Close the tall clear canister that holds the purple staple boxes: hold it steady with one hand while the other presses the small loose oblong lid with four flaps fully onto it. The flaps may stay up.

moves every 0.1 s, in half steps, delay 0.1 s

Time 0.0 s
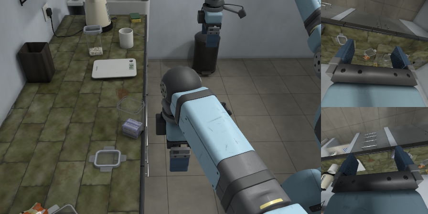C539 R548617495500600500504500400094e634568548 L514622365500600500504500400094e554588274

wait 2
R499500504500502500500
R497500510498504501500
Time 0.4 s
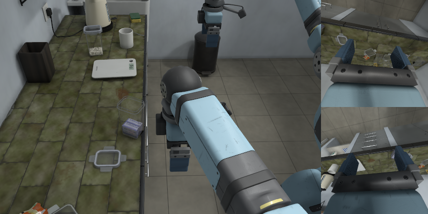C539 R548617496500600500503500400094e634568548 L514622365500600500504500400094e554588274

R495500517495506503500
R495500526493508504500
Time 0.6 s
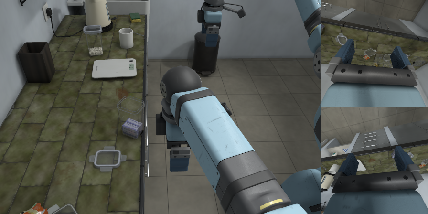C539 R547617498499600498501498400094e634570549 L514622365500600500504500400094e554588274

R493500531491510503500
R492502535491512503500
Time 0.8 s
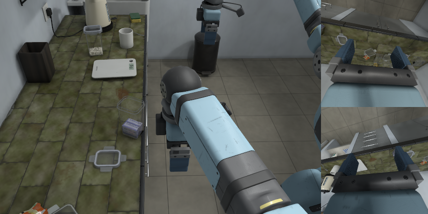C539 R547617501497600494497494400094e636574551 L514622365500600500504500400094e554588274

R489504538488514505500e516538515
R488508542486516504500
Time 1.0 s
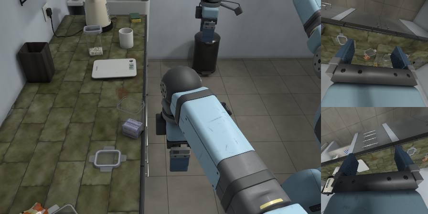C539 R546617504496600492493491401094e637576552 L514622365500600500504500400094e554588274

R486512546484518504500
R484518547482518503500
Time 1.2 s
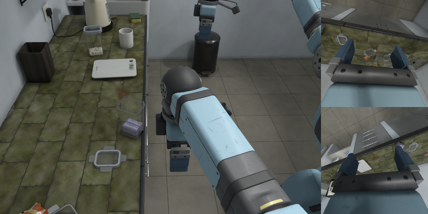C539 R544619510493599484485484402094e639585555 L514622365500600500504500400094e554588274

R481524544482516505500
R475528541480516503500e497578516
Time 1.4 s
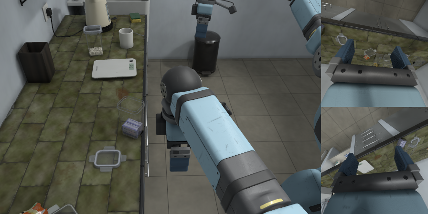C539 R542620514491597479480478404094e640589556 L514622365500600500504500400094e554588274

R472534538479516502500e490580512
R468542532479514500500e483588509
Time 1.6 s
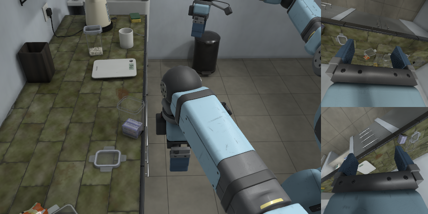C539 R540624519488595472475470408094e640598557 L514622365500600500504500400094e554588274

R460546522477512500500e470590504
R452550509475512499500e461590499
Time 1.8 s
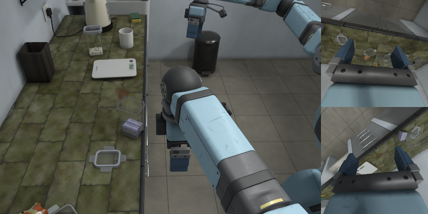C539 R536628522487593465471462412094e638607558 L514622365500600500504500400094e554588274

R447552497478510498500e448586491
R439548482480506496500e438584484
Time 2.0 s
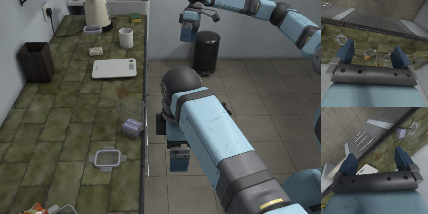C539 R529636522486588455466453419094e630622558 L514622365500600500504500400094e554588274

R432548468481502494500e423572477
R424544453481500494500e415562471
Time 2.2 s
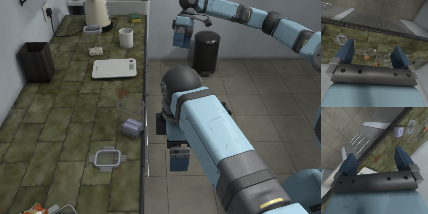C539 R521641519487585448464447423094e622631555 L514622365500600500504500400094e554588274

R420536439483498495500e409556463
R418530424487494494500e403548455
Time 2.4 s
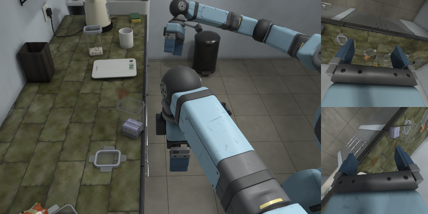C539 R514644514489582444463444426094e617634553 L514622365500600500504500400094e554588274

R416520411491492495500e396532449
R415508398493492494500e394516444
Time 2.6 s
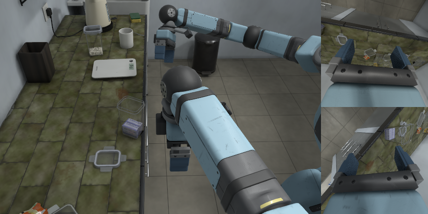C539 R503648502494579439464441427094e600641545 L514622365500600500504500400094e554588274

R420498391497490495500e393504437
R424486384501488496500e395490432
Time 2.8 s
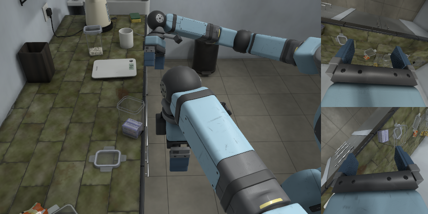C539 R494648490498578438466441427094e588642538 L514622365500600500504500400094e554588274

R429476379505488497500e400476429
R436468379509488498500e404466424
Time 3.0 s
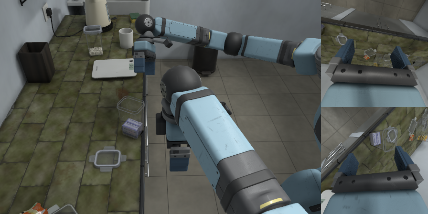C539 R486645477503579439469443424094e576639530 L514622365500600500504500400094e554588274

R442464379513488500500e411456421
R448464380514486502500e419448420
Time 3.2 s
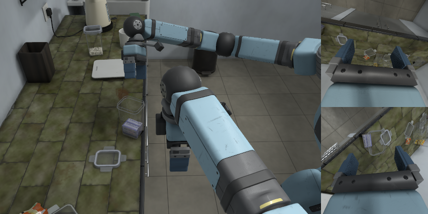C539 R479641463506582443472447420094e566634521 L514622365500600500504500400094e554588274

R455466384518486503500e426440418
R461472391522488504500e436438419
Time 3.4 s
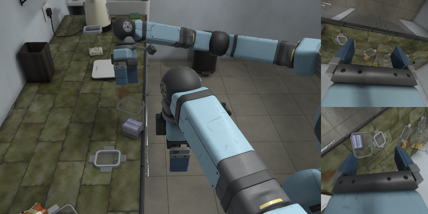C539 R474637450509586449477452415094e557628511 L514622365500600500504500400094e554588274

R465482400524488505500e448440420
R467496413525486507500e453444419
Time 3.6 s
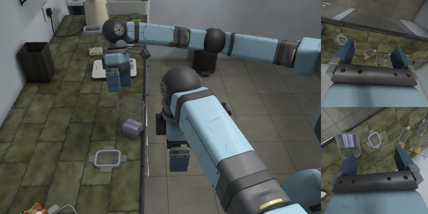C539 R470635439509590458482460410094e551621502 L514622365500600500504500400094e554588274

R469506428529486508500e463446427
R473512442529488508500e472452431
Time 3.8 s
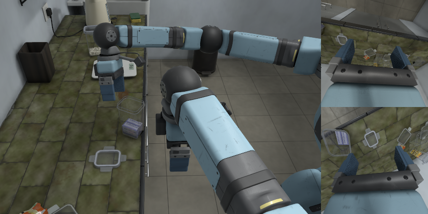C539 R466636430509594468488470405094e547615493 L514622365500600500504500400094e554588274

R476512455526488510500e482458442
R479512467524488509500e484464447
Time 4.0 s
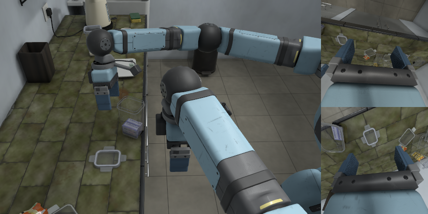C539 R463637425507598479494479402094e545610486 L514622365500600500504500400094e554588274

R480508475521490508500e488468455
R482506482519492508500e489474459
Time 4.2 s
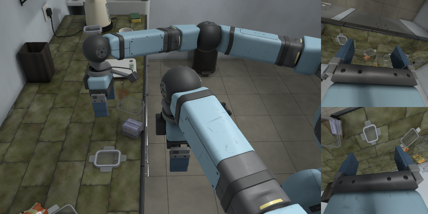C539 R462638423505599485497486401094e544608484 L514622365500600500504500400094e554588274

R484504489517494507500e493476467
R488502490513494504500e496482472
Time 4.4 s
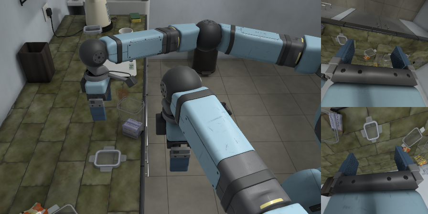C539 R459639421502600494501494400094e542604477 L514622365500600500504500400094e554588274

R492498493512496503500e498486479
R495498496507498504500e499490489
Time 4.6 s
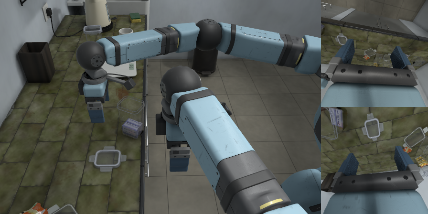C539 R459639420501600499503499400094e542602475 L514622365500600500504500400094e554588274

R496500499
hold
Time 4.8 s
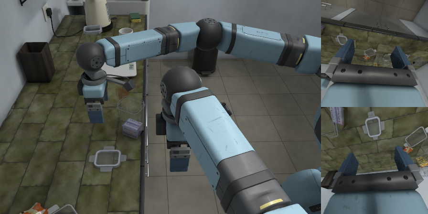C539 R458639420500600500503500400094e542602474 L514622365500600500504500400094e554588274

hold
hold
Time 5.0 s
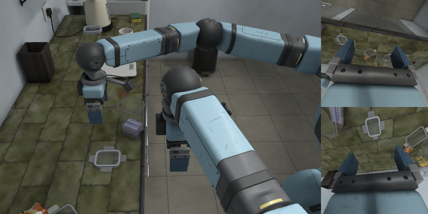C539 R458639420500600500503500400094e542602474 L514622365500600500504500400094e554588274

R500518500500500500495
R500540500
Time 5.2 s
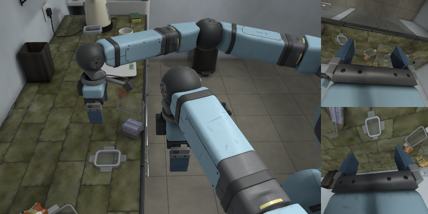C539 R458640420500600500503500400094e542602474 L514622365500600500504500400094e554588274

R500568500
R500588500
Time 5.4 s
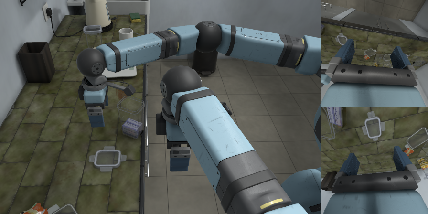C539 R458645420500600500503500400089e542604474 L514622365500600500504500400094e554588274

R500600500e499544504
R500602500e496540499
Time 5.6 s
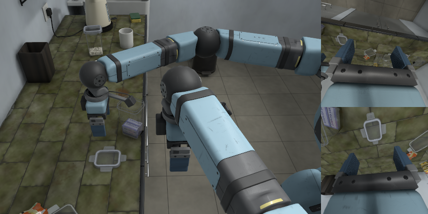C539 R458658420500600500503500400089e541611475 L514622365500600500504500400094e554588274

R500602500
R500598500
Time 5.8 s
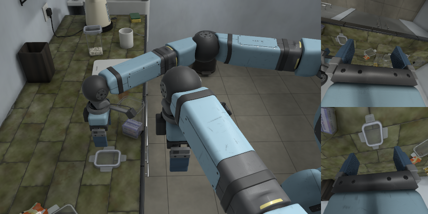C539 R458670420500600500503500400089e541616475 L514622365500600500504500400094e554588274

R500588500
R500570500
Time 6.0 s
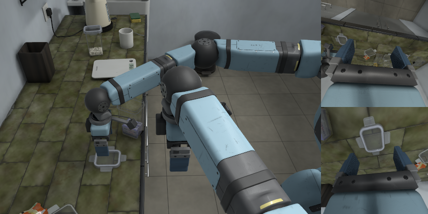C539 R458680420500600500503500400089e541622474 L514622365500600500504500400094e554588274

R500548500
R502530501
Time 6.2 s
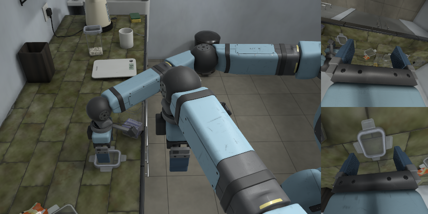C539 R458686420500600500503500400089e542625473 L514622365500600500504500400094e554588274

R500514500
hold
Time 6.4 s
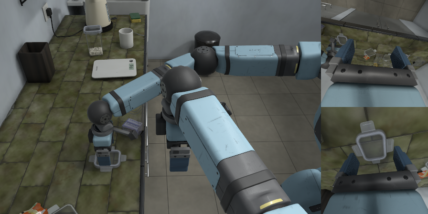C539 R458688420500600500503500400089e542626473 L514622365500600500504500400094e554588274

hold
hold
hold
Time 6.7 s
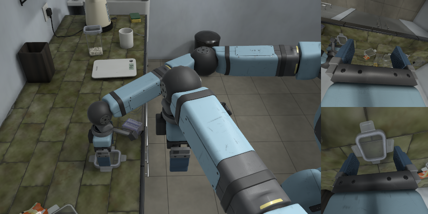C539 R458687420500600500503500400089e542626473 L514622365500600500504500400094e554588274

R501508504
R500516506
R500524506
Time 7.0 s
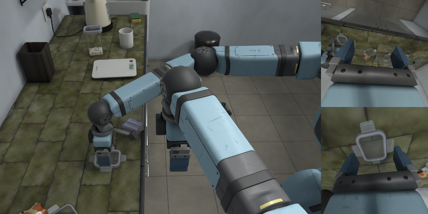C539 R458688420500600500503500400089e542627473 L514622365500600500504500400094e554588274

R501528504
R501526502e499506496
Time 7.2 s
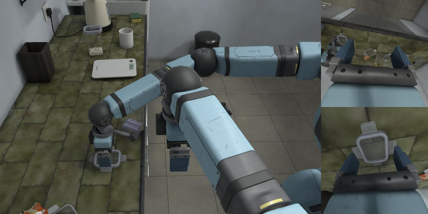C539 R458691421500600500503500400089e542628473 L514622365500600500504500400094e554588274

R499520502
R500512500
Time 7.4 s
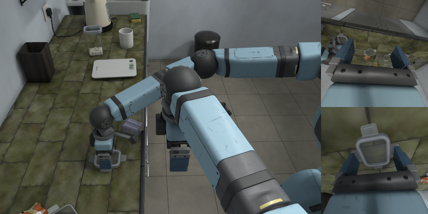C539 R458694421500600500503500400089e542629473 L514622365500600500504500400094e554588274

R500510500
hold
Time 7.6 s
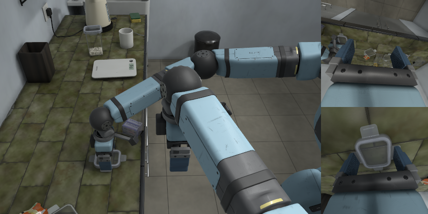C539 R458695421500600499503499400089e542629473 L514622365500600500504500400094e554588274

hold
hold
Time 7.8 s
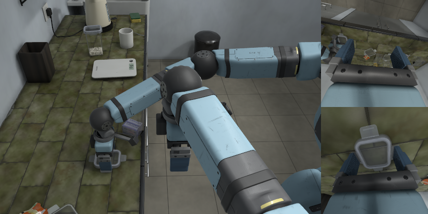C539 R458695421500600499503499400089e542630472 L514622365500600500504500400094e554588274

R500506500502500501479
hold
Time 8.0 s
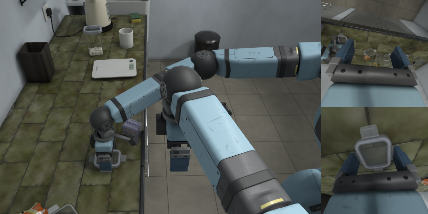C539 R458695421500600499503499400089e542630472 L514622365500600500504500400094e554588274

hold
hold
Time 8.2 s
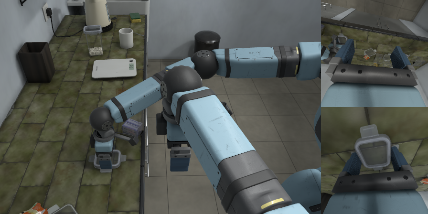C539 R458695421499600500503500400076e542629472 L514622365500600500504500400094e554588274

hold
hold
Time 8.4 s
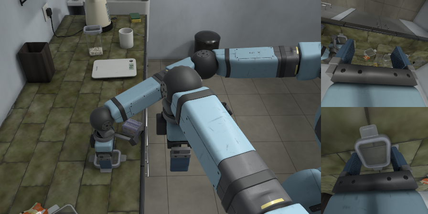C539 R458695421499600500503500400076e542629472 L514622365500600500504500400094e554588274

R500490500 L498512522509500498500
R501466502501502498500 L499526546520500496500
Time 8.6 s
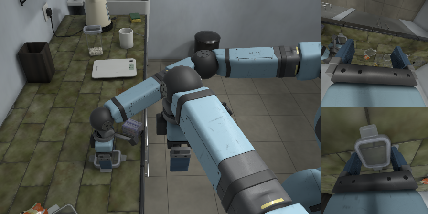C539 R458695421499600500503500400076e542629472 L514622365500600500504500400094e554588274

R501438504500506500500 L502534565527500493500
R504418507500510500500 L504534578534498491500
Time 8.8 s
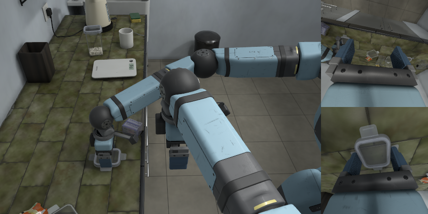C539 R458692421500600500503500400076e542628473 L514625370502600507504507400094e553591276

R509410511500514500500e500450527 L506534585536496490500
R511408520500520500500e504448535 L507532583536496490500
